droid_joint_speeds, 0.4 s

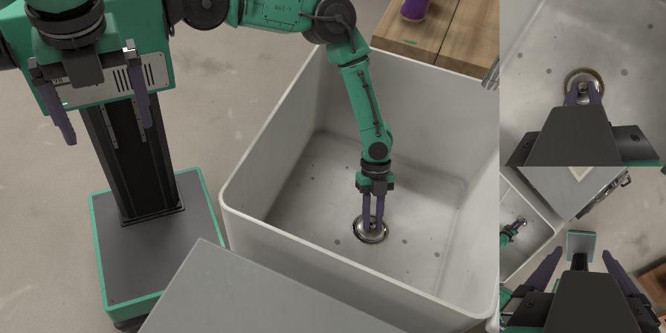R joints 149 8 -125 61 -30 103 -138, 390 4 1146, 0 0 -100, 0 -100 0, 80. L joints 28 79 -80 69 149 -18 -71, 348 518 572, 48 -10 -87, -20 -98 0, 19. Torso joints 658. Camera 807 46 1562, -58 19 -79, 31 95 0

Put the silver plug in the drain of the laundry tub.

[-0.03, -0.05, -0.01, -0.07, 0.01, 0.02, -0.01, 0.00, -0.06, -0.13, 0.07, -0.19, 0.03, -0.05, -0.07, 1.00, -0.001]
